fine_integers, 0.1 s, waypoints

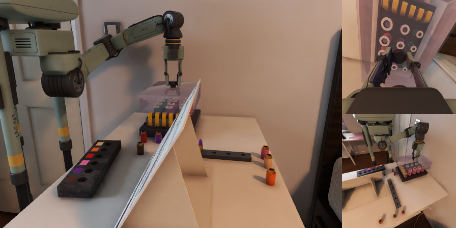R 576 249 200, 0 0 -100, -97 -24 0, 34. Base. Camera 765 -825 377, -17 94 -28, 98 18 -1
57563,24934,20013,24727,-19329,-28,3410,0,0,0

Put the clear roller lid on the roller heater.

57563,24934,17013,24716,-19321,-6,2455,-68,-10,0
